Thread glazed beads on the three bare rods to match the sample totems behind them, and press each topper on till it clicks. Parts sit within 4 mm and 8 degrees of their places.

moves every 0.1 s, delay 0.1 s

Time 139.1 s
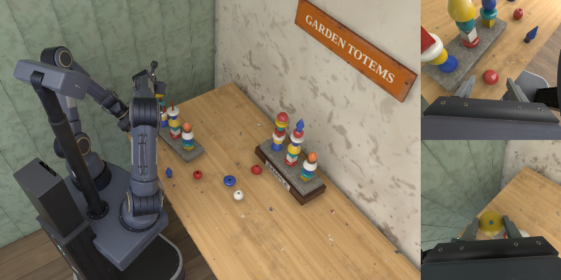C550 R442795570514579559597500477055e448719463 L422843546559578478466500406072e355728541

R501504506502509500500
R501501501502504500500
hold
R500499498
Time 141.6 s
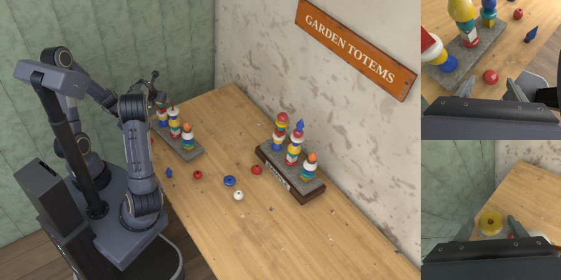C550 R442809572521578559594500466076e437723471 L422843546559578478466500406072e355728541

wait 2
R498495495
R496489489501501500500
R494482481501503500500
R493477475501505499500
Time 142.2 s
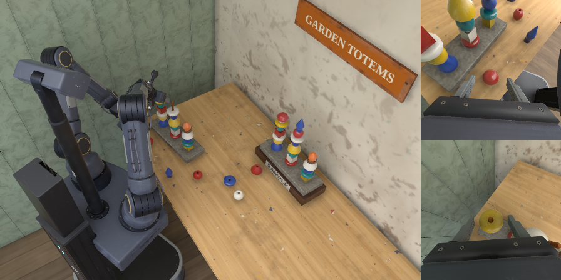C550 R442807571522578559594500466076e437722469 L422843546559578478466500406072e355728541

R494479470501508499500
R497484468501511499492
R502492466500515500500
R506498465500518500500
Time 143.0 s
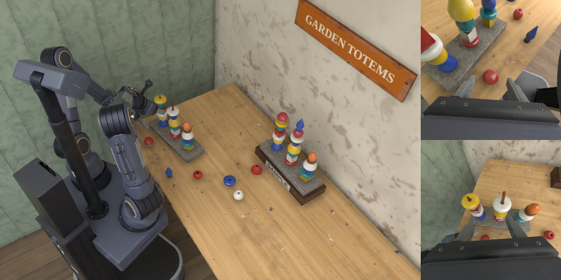C550 R443800546542577548575500434068e427716450 L422843546559578478466500406072e355728541

R518518467499519501500
R520520467499519501500
R522522468500519500500
R523524468500519500500
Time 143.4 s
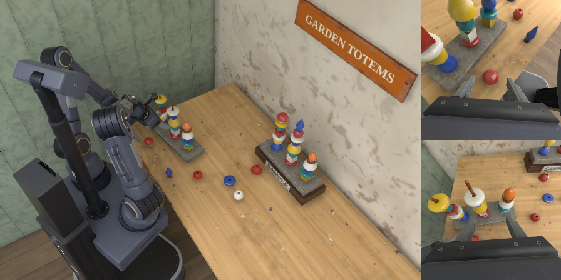C550 R451808532553578534555500416068e422716449 L422843546559578478466500406072e355728541

R523525468500519501500
R523526469499519501500
R524526470499519500500
R524527471500519500500
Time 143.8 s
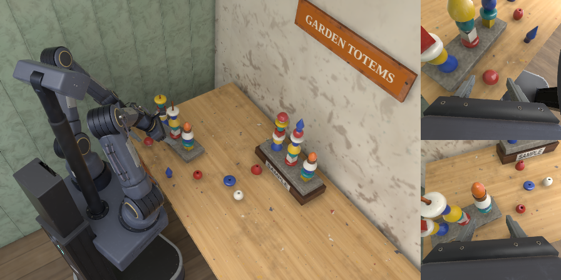C550 R460818520559578519530500405068e418719452 L422843546559578478466500406072e355728541

R525528471500519500500
R525529471500519500500
R525529473500518500500
R525529474500518500500
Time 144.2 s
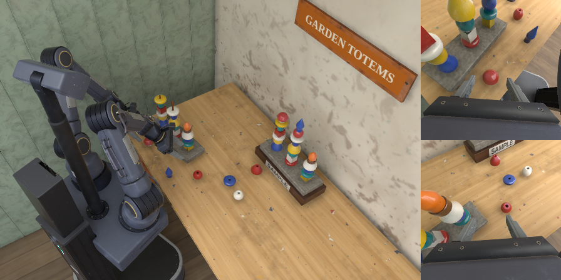C550 R470830509562578502503500400068e414723462 L422843546559578478466500406072e355728541

R522526479500516500500
R518522484500512500500
R512516490500508500500
R507511494500505500500
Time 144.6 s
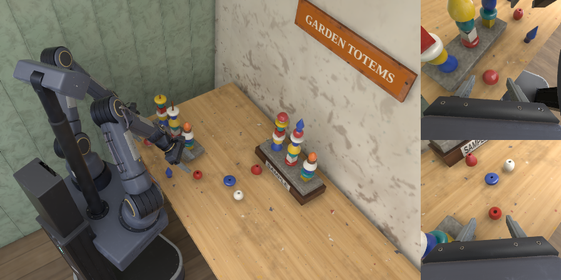C550 R480841500561578487481500402068e414731475 L422843546559578478466500406072e355728541

R503506497
hold
hold
hold
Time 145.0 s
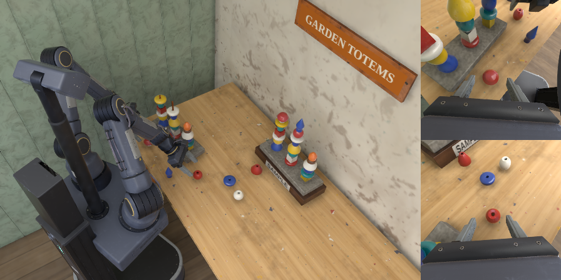C550 R482845499561578485476499403068e415733479 L422843546559578478466500406072e355728541

R503505496
R506511494
R508516492
R509518493
R509517494
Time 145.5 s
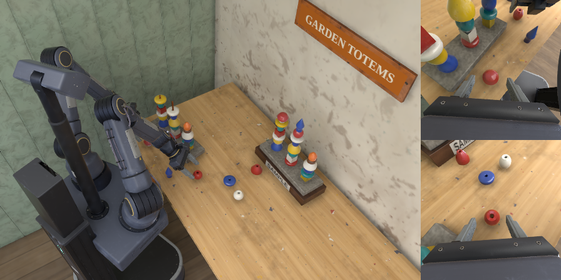C550 R483849497561578485476499403068e414736482 L422843546559578478466500406072e355728541

R508514496501500500460
R506510497501500500460
R504506498500500500460
hold
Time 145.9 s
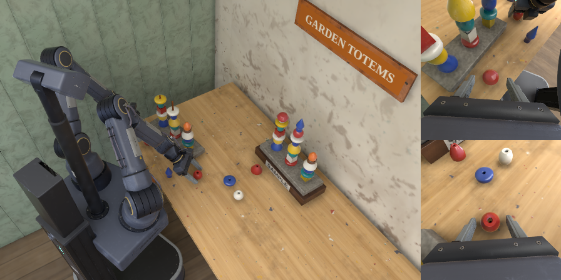C550 R487855495561578485476500403068e414742488 L422843546559578478466500406072e355728541

R500500499500500500460
R500500499501500500460
R500500499501500500490
R500500499500500500490
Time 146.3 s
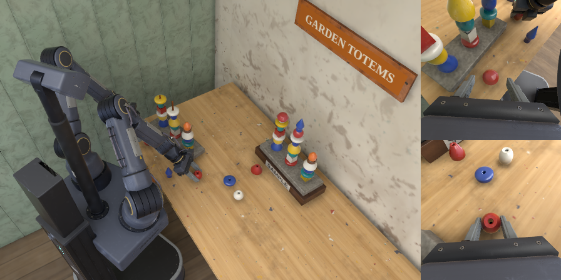C550 R487856495561578485476500403042e414743488 L422843546559578478466500406072e355728541

R500500499500500500490
hold
hold
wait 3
R498494500
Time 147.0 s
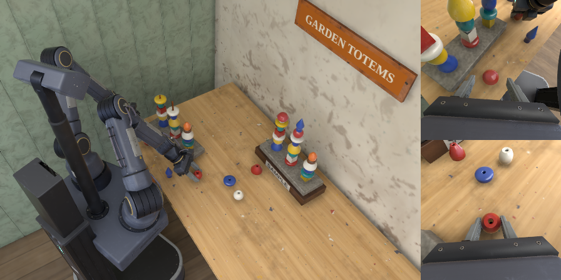C550 R487855495561578485476500403042e414743488 L422843546559578478466500406072e355728541

R495486501500501500500e504487489
R490474503e504476478
R486464506e503470468
R482456511500497500500e503467460
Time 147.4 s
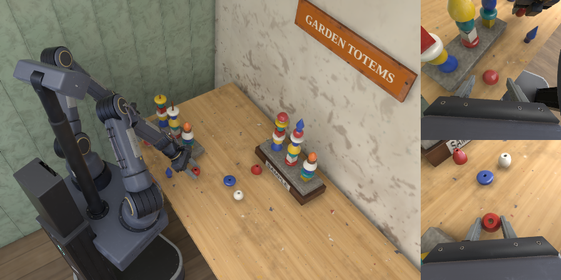C550 R484848497561578485475500403042e415738484 L422843546559578478466500406072e355728541

R479454515500494500500e505469457
R478455518500491501500e506473459
R479456521500489501500e508477461
R480457523500487501500
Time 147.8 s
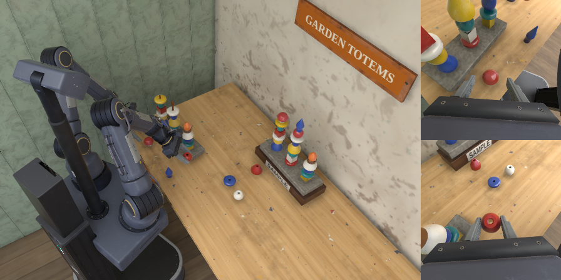C550 R475829504561579491485500401042e417724466 L422843546559578478466500406072e355728541

R480456527500485502500
R482456529500484501500
R484457530500484501500
R485458532500483500500
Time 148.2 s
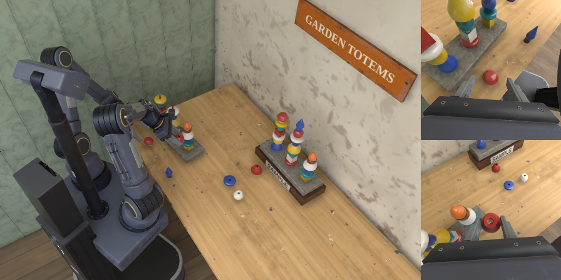C550 R467811515560580504507500400042e422717452 L422843546559578478466500406072e355728541

R487459534500482500500
R489460536501482499500
R491461538501483499500
R493466540501485498500
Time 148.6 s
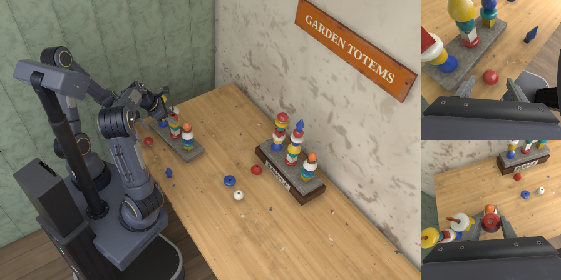C550 R462794530557580519532500405042e428715448 L422843546559578478466500406072e355728541

R496471541502487497500
R497479539502489498500
R497487533501493499500
R499494524501496499500
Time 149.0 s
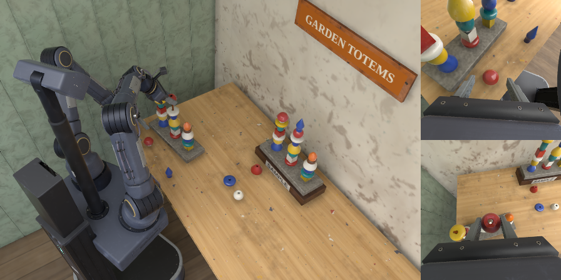C550 R460784547555578530548500412042e429716453 L422843546559578478466500406072e355728541

R499498515500498500500
R500500506
R500500501501499500500
hold
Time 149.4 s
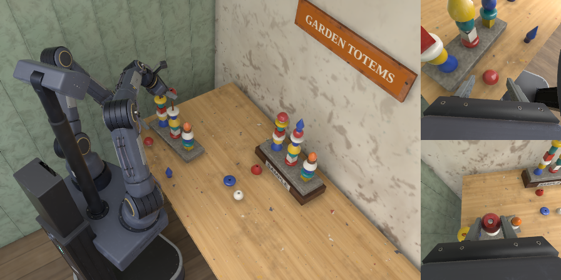C550 R460783553554578531550500413042e429718459 L422843546559578478466500406072e355728541

hold
hold
hold
R500505498 L503506498500501500500
R499512498 L506512497
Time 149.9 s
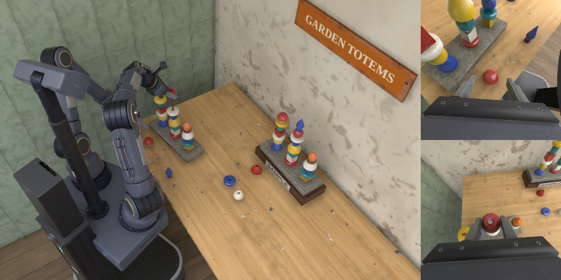C550 R460783553554578532551500414042e429718458 L422843546559578478466500406072e355728541

R500517499 L508518496
R500518498 L508520496501500500500e508517521
R500516498 L508519496e507517520
R500516498 L507516496501500500460e504516517
